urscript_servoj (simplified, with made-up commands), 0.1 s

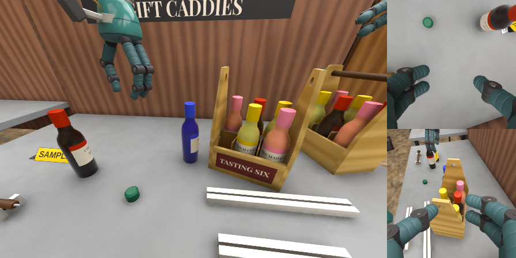R joints 86 95 -81 90 164 -65 7, 476 -297 340, 18 84 -51, 98 -21 -1, 34, tips 0 -26 145, 12 25 146, -12 25 146. L joints 100 52 -81 90 -81 91 121, 493 161 225, -3 10 -99, 45 89 8, 56, tips 0 37 145, 12 -36 146, -12 -36 146. Torso joints 482. Base. Head 2 29. Camera 199 3 284, 88 2 -48, 3 -100 0
right: servoj([1.5074, 1.6535, -1.4222, 1.5623, 2.8574, -1.1384, 0.1274])
right: rq_move(186)
right: set_thumb([0.000, -0.026, 0.145])
right: set_index([0.012, 0.025, 0.146])
right: set_middle([-0.012, 0.025, 0.146])
left: servoj([1.7497, 0.9098, -1.4214, 1.5621, -1.4090, 1.5913, 2.1168])
left: rq_move(141)
left: set_thumb([0.000, 0.037, 0.145])
left: set_index([0.012, -0.036, 0.146])
left: set_middle([-0.012, -0.036, 0.146])
set_torso([0.482])
set_base([0.000, 0.000, 0.0000])
set_head([0.0282, 0.5000])

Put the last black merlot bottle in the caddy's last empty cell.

right: rq_move(185)
right: set_thumb([0.000, -0.025, 0.145])
left: servoj([1.7222, 0.9933, -1.4044, 1.5520, -1.3637, 1.5718, 2.2554])
left: set_middle([-0.012, -0.037, 0.146])
set_head([0.0265, 0.5000])
